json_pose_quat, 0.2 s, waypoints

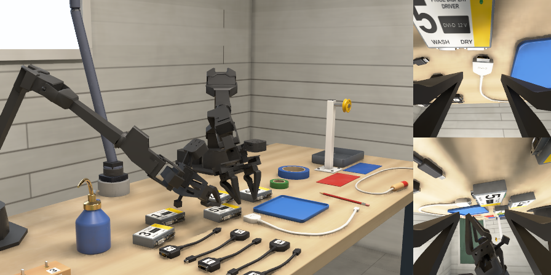R 417 -33 70, 14 82 -55, -98 20 5, 66. L 471 59 61, 43 -6 -90, 17 99 1, 56. Camera 1202 -1016 456, -62 77 -18, 78 63 0
{"right": {"position": [0.417, -0.033, 0.070], "rotation": [0.353, -0.548, 0.690, 0.313], "gripper": 0.066}, "left": {"position": [0.471, 0.059, 0.061], "rotation": [0.221, 0.084, 0.971, -0.014], "gripper": 0.056}}

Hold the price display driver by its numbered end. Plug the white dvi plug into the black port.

{"right": {"rotation": [0.352, -0.547, 0.691, 0.314]}, "left": {"position": [0.472, 0.057, 0.058], "gripper": 0.057}}
